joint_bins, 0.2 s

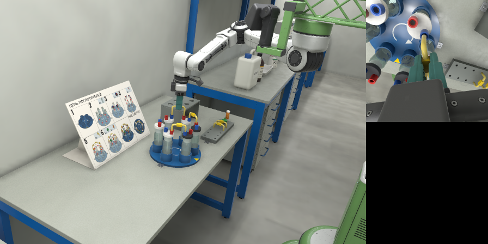R joints 27 97 -110 113 88 -69 50, 806 160 1013, 0 0 -100, 57 -82 0, 12. Torso joints 527. Base. Camera 80 1342 1583, 46 -78 -42, -83 -54 10

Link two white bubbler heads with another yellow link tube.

128 126 127 127 126 129 128 22 128 128 128 128
